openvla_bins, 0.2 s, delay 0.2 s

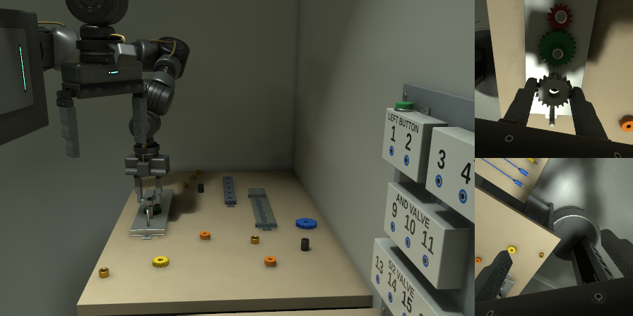R -198 -25 690, -1 96 26, -64 20 -74, 110. L -243 112 1238, 0 96 27, 100 3 -9, 42. Base. Camera 517, 0 -96 -27

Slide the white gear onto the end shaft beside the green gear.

128 128 128 128 128 128 255 128 132 129 128 128 128 75 128 128 128
